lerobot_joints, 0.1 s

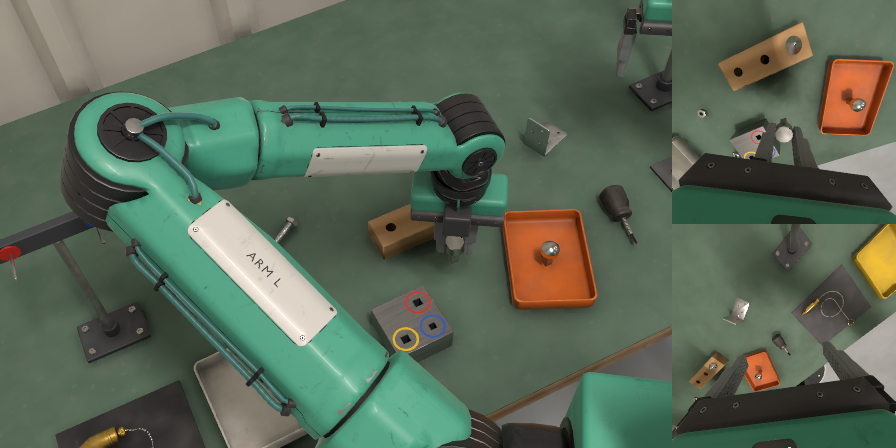R joints 103 8 -89 67 -79 97 -120, 666 21 1077, 0 0 -100, 0 -100 0, 110. L joints -48 126 43 128 103 -68 63, 449 271 956, -1 0 -100, 2 -100 0, 24. Torso joints 586. Camera -151 266 1858, 55 15 -82, 16 -98 -7
{"right_j1.pos": 103.2, "right_j2.pos": 8.0, "right_j3.pos": -89.4, "right_j4.pos": 66.9, "right_j5.pos": -79.0, "right_j6.pos": 97.3, "right_j7.pos": -120.3, "right_grip.pos": 100, "left_j1.pos": -47.7, "left_j2.pos": 126.5, "left_j3.pos": 43.1, "left_j4.pos": 127.7, "left_j5.pos": 103.4, "left_j6.pos": -67.8, "left_j7.pos": 62.6, "left_grip.pos": 22, "t1.pos": 586.3}

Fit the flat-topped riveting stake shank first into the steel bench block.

{"right_j1.pos": 103.2, "right_j2.pos": 8.0, "right_j3.pos": -89.4, "right_j4.pos": 66.9, "right_j5.pos": -79.0, "right_j6.pos": 97.3, "right_j7.pos": -120.3, "right_grip.pos": 100, "left_j1.pos": -43.1, "left_j2.pos": 120.6, "left_j3.pos": 41.6, "left_j4.pos": 133.4, "left_j5.pos": 102.8, "left_j6.pos": -71.7, "left_j7.pos": 64.8, "left_grip.pos": 0, "t1.pos": 586.1}
